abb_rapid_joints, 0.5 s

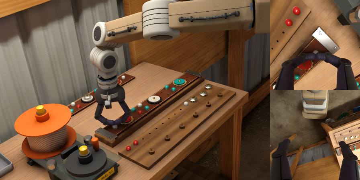R joints 136 -11 -99 91 -70 44 107, 284 16 303, 0 0 -100, 0 100 0, 126, tips 0 -74 146, 0 74 147. L joints 91 61 -125 45 -65 23 -30, 345 647 40, 0 0 -100, 34 94 0, 0, tips 0 9 130, 0 -6 131. Torso joints 578. Base. Camera -618 887 717, 83 -28 -49, -37 -92 -11
T_ROB_R: MoveAbsJ [135.9,-10.7,-98.5,91.4,-69.5,43.9,106.9], vmax, fine, tool0;
T_ROB_R: g_MoveTo 126.1;
T_ROB_R: Set_thumb [0.0,-74.4,146.1];
T_ROB_R: Set_index [0.0,73.6,146.7];
T_ROB_L: MoveAbsJ [91.0,61.0,-124.7,45.0,-64.6,23.3,-30.5], vmax, fine, tool0;
T_ROB_L: g_MoveTo 0.0;
T_ROB_L: Set_thumb [0.0,8.7,129.9];
T_ROB_L: Set_index [0.0,-5.9,130.8];
Set_torso [578.3];
Set_base [0.0,0.0,0.0];

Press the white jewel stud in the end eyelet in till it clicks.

T_ROB_R: MoveAbsJ [135.9,-11.6,-99.2,90.0,-69.5,44.4,106.1], vmax, fine, tool0;
T_ROB_L: MoveAbsJ [84.7,57.8,-125.0,39.4,-60.0,27.2,-29.7], vmax, fine, tool0;
T_ROB_L: Set_thumb [0.0,-8.6,117.0];
T_ROB_L: Set_index [0.0,19.9,109.5];
